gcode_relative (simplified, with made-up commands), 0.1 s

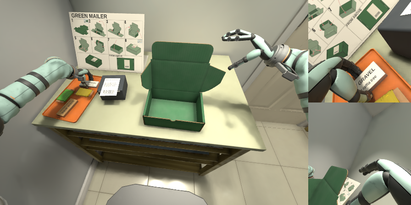R 572 -183 1088, 10 86 -49, 46 40 79, 81, tips 12 -11 103, 18 86 105, 3 89 105. L 630 440 836, 0 0 -100, -100 1 0, 38, tips 13 -14 104, 18 -64 105, 4 -65 105. Base. Head 7 43. Camera 159 10 1327, 60 9 -79, 12 -99 -2

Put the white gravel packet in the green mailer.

T2 G91 G1 X0.1 Y0.2 Z3.9 A0.0 B0.0 C0.0 S22.2
T2 M100 (index) 0.0 1.0 0.0
T2 M100 (middle) 0.0 1.2 -0.1
